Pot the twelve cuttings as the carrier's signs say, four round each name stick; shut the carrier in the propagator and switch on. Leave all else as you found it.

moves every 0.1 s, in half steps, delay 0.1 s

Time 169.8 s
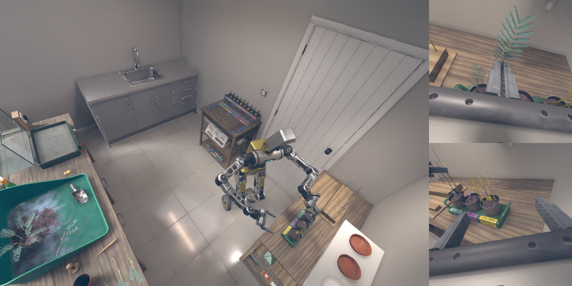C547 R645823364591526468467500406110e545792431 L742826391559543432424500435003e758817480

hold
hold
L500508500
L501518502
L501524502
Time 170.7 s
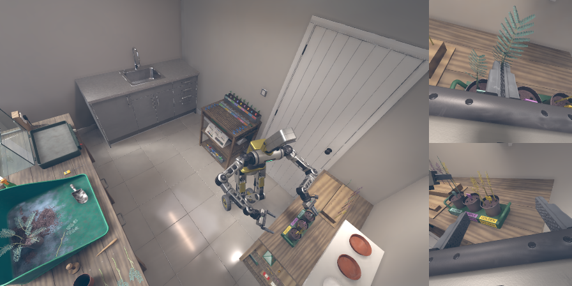C547 R645823364591526468467500406110e545792431 L742834391559544432424500435003e757820482

L500550500
L498550501
L500546500
L500534500
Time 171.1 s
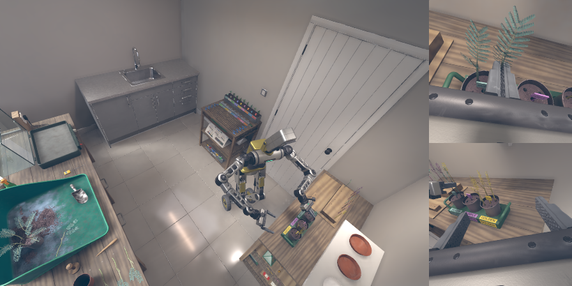C547 R645823364591526468467500406110e545792431 L742844391559543432424500435003e757824483

L500522500
L500510500
L500504500
hold
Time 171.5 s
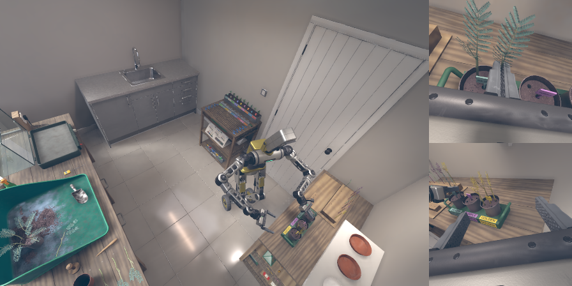C547 R645823364591526468467500406110e545792431 L742848391559543432424500435003e756826484

hold
L500500500500500500510
hold
hold
hold
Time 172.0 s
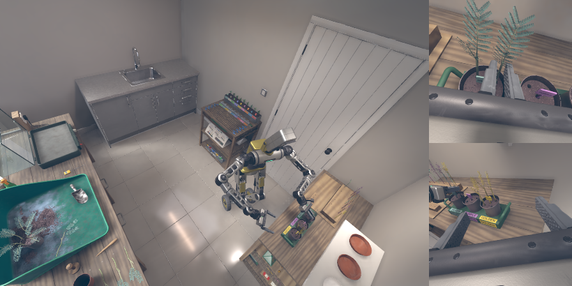C547 R645823364591526468467500406110e545792431 L742848391559543432424500435013e756826484

hold
hold
L498496505
L490492513
L478484526
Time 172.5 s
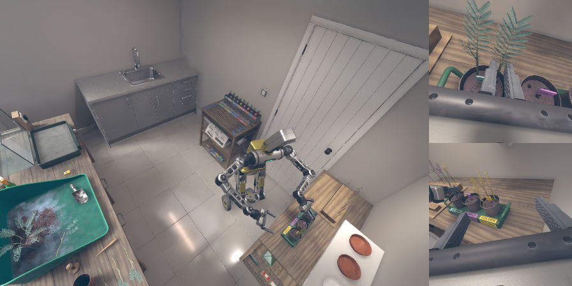C547 R645823364591526468467500406110e545792431 L742848391559543432424500435013e756826484

L463474543
L459468555
L466466561
L494474561500496500500
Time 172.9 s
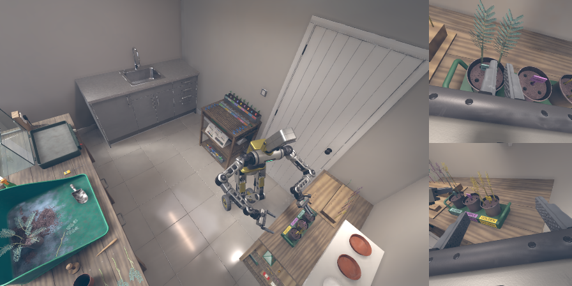C547 R645823364591526468467500406110e545792431 L736843399559543431424500435013e757826485

L531484561500494500500
L562494559500492500500
L584498559500490500500
L592502558500490500500
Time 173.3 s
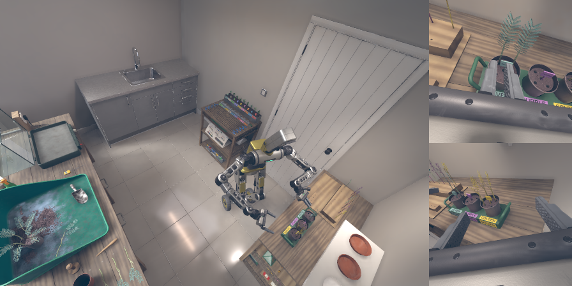C547 R645823364591526468467500406110e545792431 L740839412561543434426500432013e763824494

L593502560500490500500
L593502560500490500500
L593502560500490500500
L593502560502490499500
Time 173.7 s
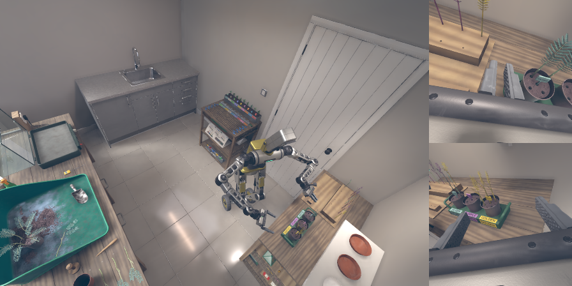C547 R645823364591526468467500406110e545792431 L760839425566543438431500427013e771818514

L592502558500490500500
L592502558500490500500
L593502560500490500500
L593502560500490500500
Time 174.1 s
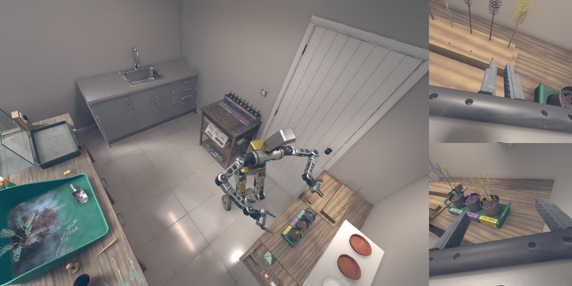C547 R645823364591526468467500406110e545792431 L780840438570543443437500422013e773807533

L593502560500490500500
L593502560500490500500
L593502560500490500500
L593502560500492500500
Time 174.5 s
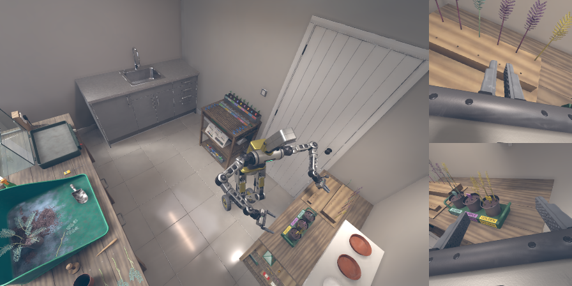C547 R645823364591526468467500406110e545792431 L800840450574543448443500418013e771796547

L591502561500490500500
L591504561499490498500e486480529
L593502560499490498500e488490524
L593502560500490500500
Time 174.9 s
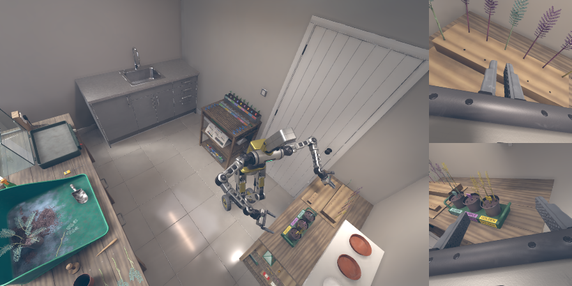C547 R645823364591526468467500406110e545792431 L820841463577543453449500414013e767789555

L591502561502490499500
L590502559502490499500
L592502558500490500500
L591504550500492500500
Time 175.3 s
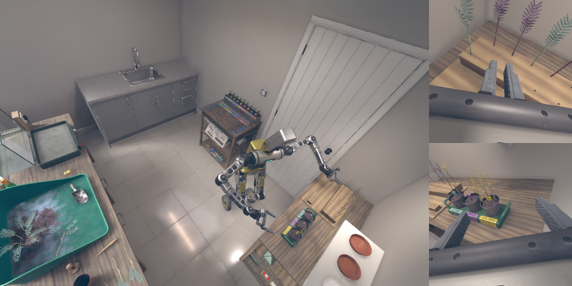C547 R645823364591526468467500406110e545792431 L840841476581543459455500411013e766788557

L587512536500494500500
L579518516500494500500
L570524498
L556524489
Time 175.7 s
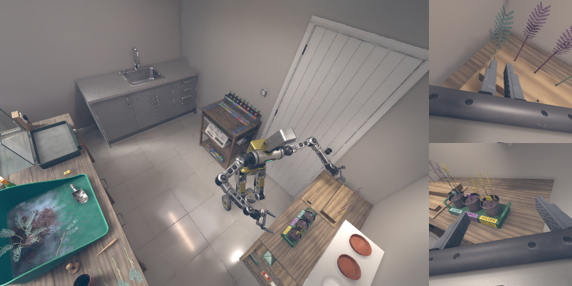C547 R645823364591526468467500406110e545792431 L859844484583543463459500409013e768791553

L544522485
L531516486
L523512487
L516506492
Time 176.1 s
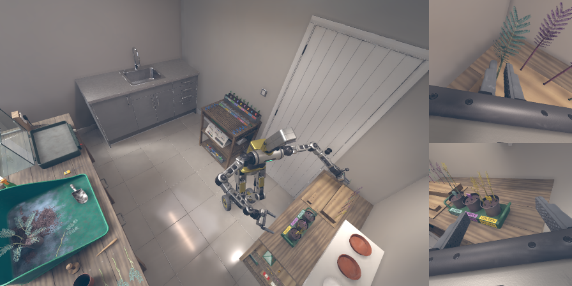C547 R645823364591526468467500406110e545792431 L869848482583543464460500408013e772799545

hold
hold
hold
L500500500500500500493
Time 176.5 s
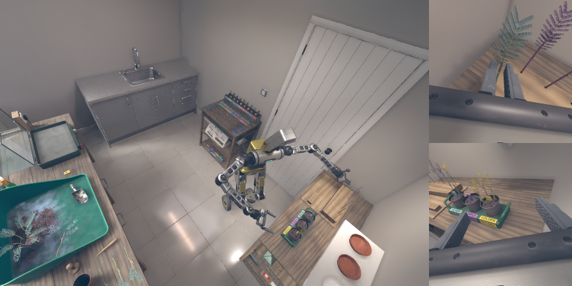C547 R645823364591526468467500406110e545792431 L871849480583543464460500408013e772801542

hold
hold
hold
hold
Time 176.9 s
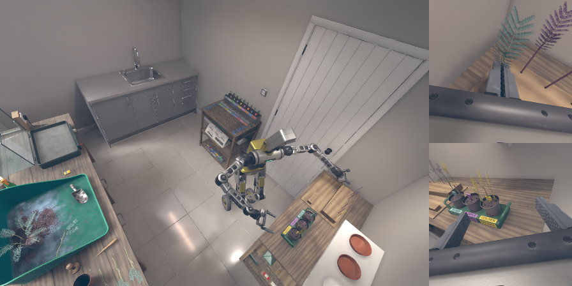C547 R645823364591526468467500406110e545792431 L871849480583543464460500408003e772801542

hold
L500494500
L500482500
L500462500
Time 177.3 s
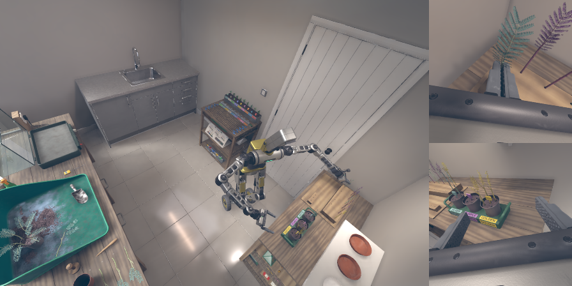C547 R645823364591526468467500406110e545792431 L871848480583543464460500408003e772801543

L500444500
L497428499
L495416498
L481414490500502500500
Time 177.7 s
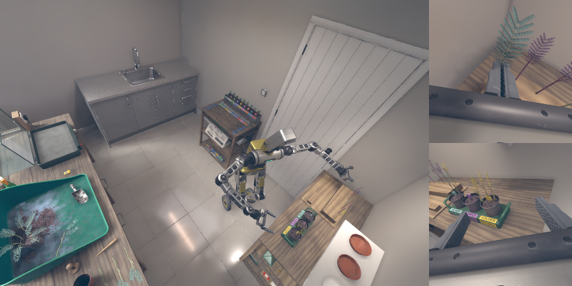C547 R645823364591526468467500406110e545792431 L871835480583543464460500408003e771797545

L462418481500504500500
L440434468500508500500
L421458458500510500500
L407480451500510500500e489490526
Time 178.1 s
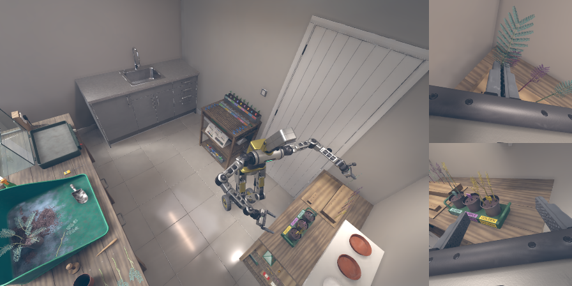C547 R645823364591526468467500406110e545792431 L861820475581543461456500410003e769792551

L401494446500510500500
L401500446500512500500
L401502446500512500500
L401502446500512500500
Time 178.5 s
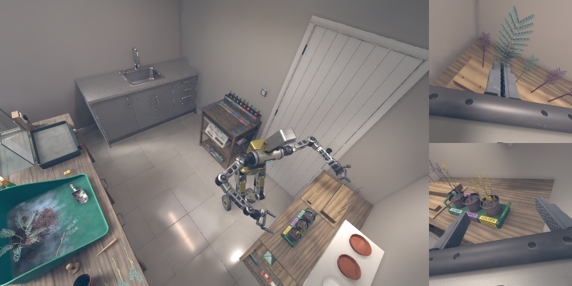C547 R645823364591526468467500406110e545792431 L840818464578543454449501414003e767790555

L401502446501512502500
L400502447501512502500
L400502447498512501500
L401502446498512501500
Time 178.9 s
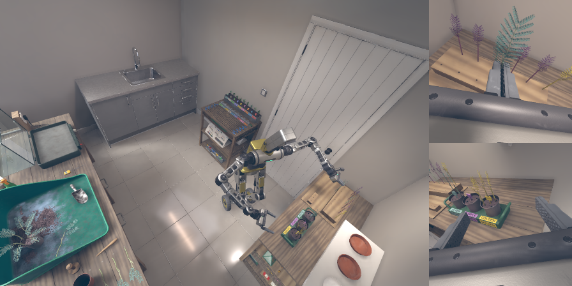C547 R645823364591526468467500406110e545792431 L818818453574543448442500418003e768791554

L401500446501512502500
L401500445500512500500
L400500447500512500500
L400500447500512500500
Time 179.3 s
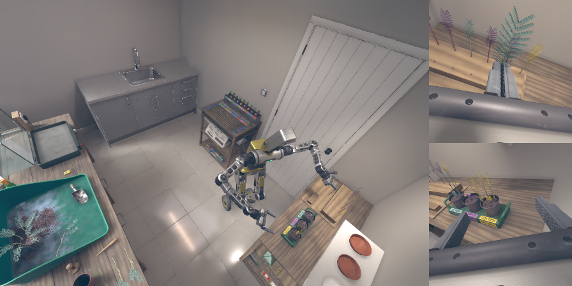C547 R645823364591526468467500406110e545792431 L796818442569543441435500424003e771795547

L401500446500512500500
L401500446501512502500e510538416
L400500447501510502500e504538406
L400500447500510500500e497538400
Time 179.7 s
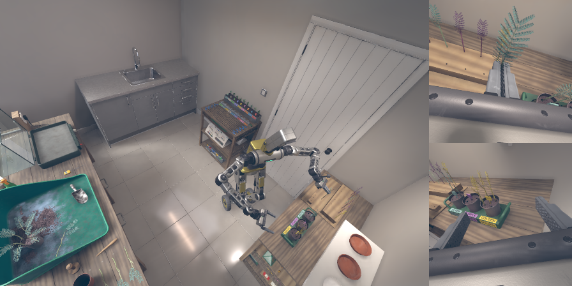C547 R645823364591526468467500406110e545792431 L775818431563543436429500430003e774804531

L400502447500512500500e491534400
L400500447500512500500e483528397
L400500447500512500500
L411500449500510500500
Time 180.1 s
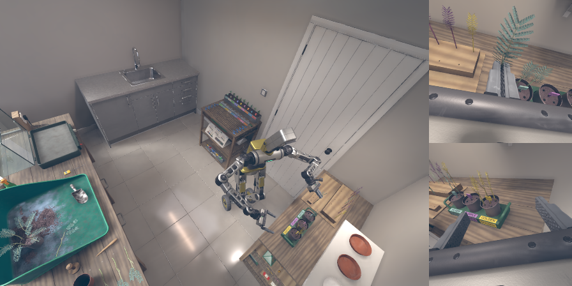C547 R645823364591526468467500406110e545792431 L753818420558544431424500436003e772811510

L430502453500508500500
L462502453500506500500
L499504449500504500500
L518514454
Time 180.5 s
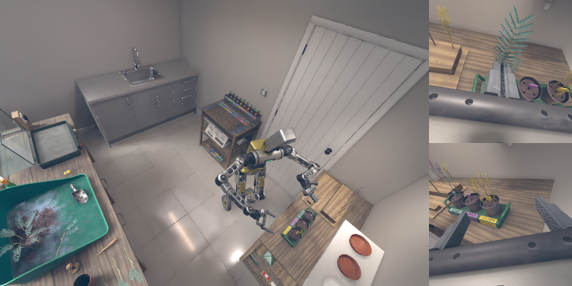C547 R645823364591526468467500406110e545792431 L741818409554544428420500440003e766814493

L520532469
L511538485
L505532496
L502518499
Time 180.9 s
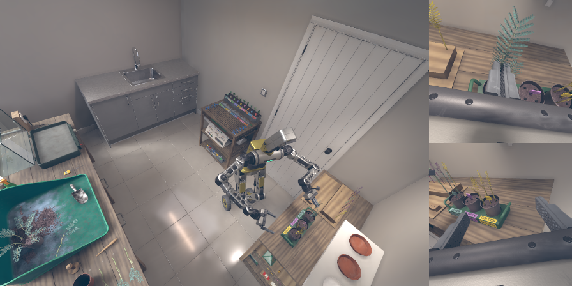C547 R645823364591526468467500406110e545792431 L744824403554544428420500440003e765816492

L500508500
L500502500
hold
hold
L500508500
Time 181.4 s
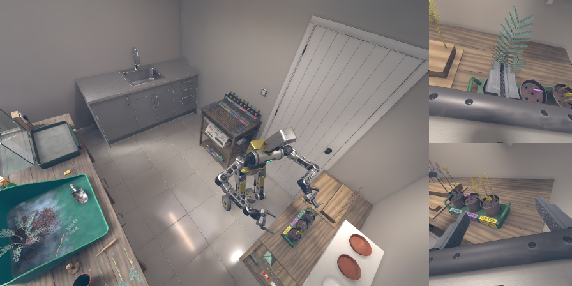C547 R645823364591526468467500406110e545792431 L744826403554544428420500440003e765817493

L498518501
L500524500
L500526500
L500532500
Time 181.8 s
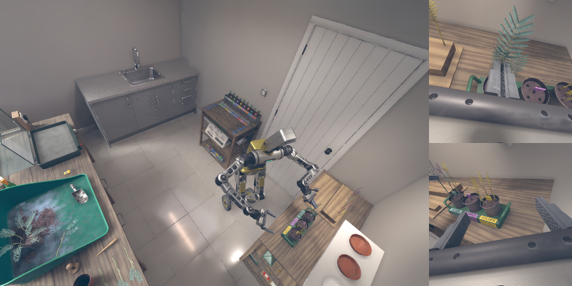C547 R645823364591526468467500406110e545792431 L744830403554544428420500440003e765819493

L500538500
L500548500
L500552500
L500552500
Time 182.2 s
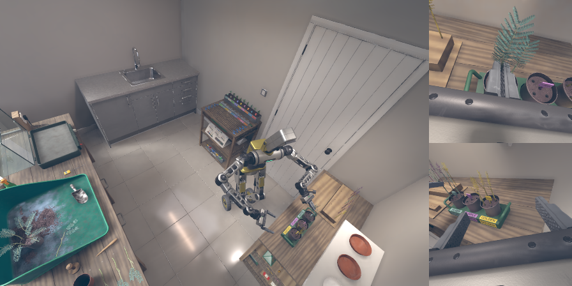C547 R645823364591526468467500406110e545792431 L744839403554544428420500440003e764822495

L500546500
L500534500
L500522500
L498510501
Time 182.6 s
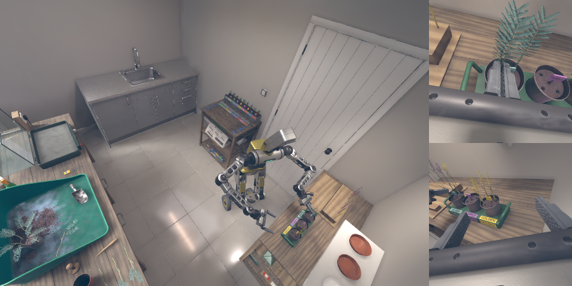C547 R645823364591526468467500406110e545792431 L744848403554544428420500440003e763826496

hold
hold
hold
L500502500501502502510
hold
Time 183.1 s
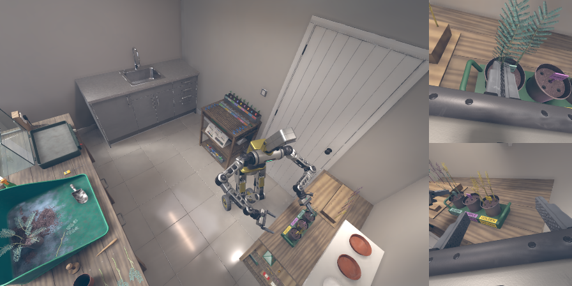C547 R645823364591526468467500406110e545792431 L744848403554543428420500440003e763826496

L502498499500500500500
hold
hold
hold
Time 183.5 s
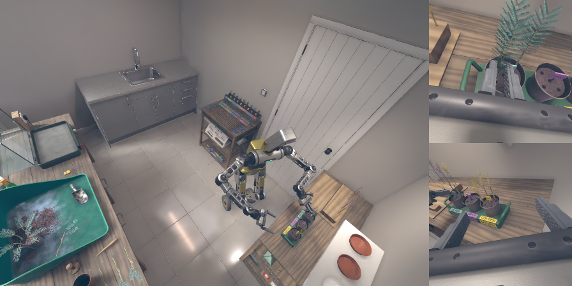C547 R645823364591526468467500406110e545792431 L744848403553544428420500441013e763826497

L495496504
L488492513
L485484527
L484476541500498500500
L502476538500494500500
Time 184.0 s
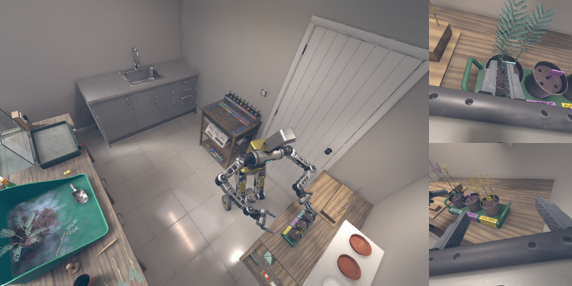C547 R645823364591526468467500406110e545792431 L742846406553544428419500441013e764826497

L535484523500492500500
L572492508500488500500
L599494500499486498500
L610496495499484498500
